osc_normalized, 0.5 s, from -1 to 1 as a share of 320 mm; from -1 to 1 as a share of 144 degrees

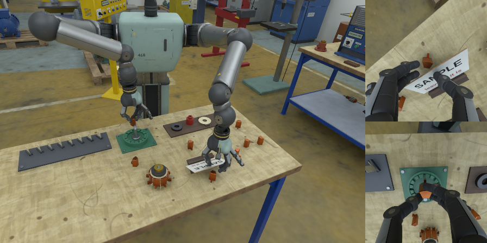R 355 -111 119, -1 4 -100, -31 95 4, 11, tips 0 -15 144, 23 2 146, 0 14 147, -23 78 145. L 654 209 79, 1 -1 -100, -42 -91 1, 28, tips 0 24 145, 23 -22 146, 0 -22 146, -23 -102 129. Base. Camera 1311 -75 771, -80 17 -57, 17 98 5

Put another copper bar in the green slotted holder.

[-0.003, -0.005, -0.063, 0.003, 0.011, -0.003, 1.00, 0.000, 0.000, 0.000, 0.000, 0.000, 0.000, 0.000, 0.000, 0.000, 0.000, 0.000, 0.000, 0.000, 0.000, 0.000, 0.000, 0.000, 0.000, 0.54, 0.000, 0.000, 0.000, 0.000, 0.000, 0.000, 0.000, 0.000, 0.000, 0.000, 0.000, 0.000, 0.000, 0.000, 0.000]
